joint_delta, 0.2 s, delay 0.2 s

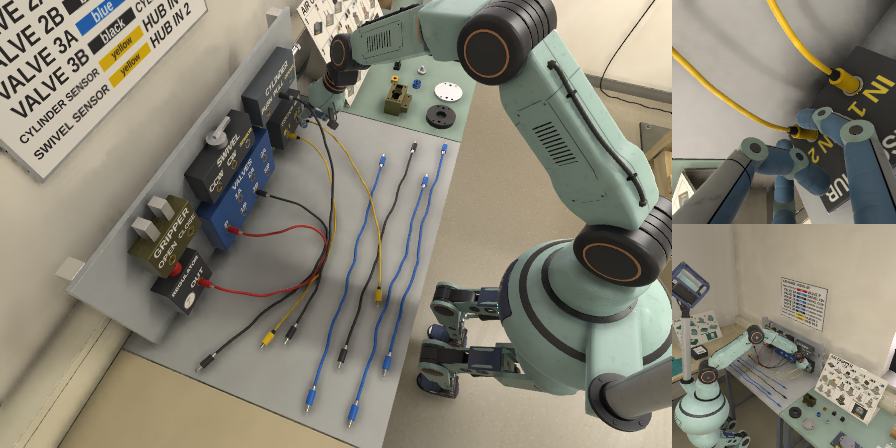R joints 25 41 77 26 33 -44, 624 -255 63, 42 0 -91, 91 0 42, 32, tips 0 28 101, 19 11 147, -19 11 147. Torso joints 216. Base. Camera 312 435 787, 17 -49 -86, -94 -34 1

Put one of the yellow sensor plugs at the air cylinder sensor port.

R502485508498506502498t500500501i499499500m501499500 B500500500
